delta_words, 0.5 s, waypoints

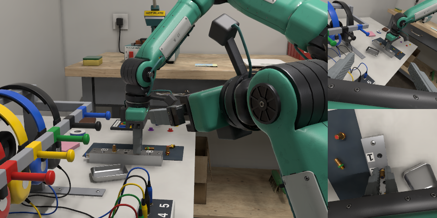R -69 345 914, -2 100 1, -8 1 -100, 11. L 42 131 528, -43 26 86, 87 -14 48, 110. Camera 391, 0 25 97, 100 -1 0

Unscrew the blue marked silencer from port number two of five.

R near 1 tipaway 1 ccw 62 close 11 L right 0 tipaway 0
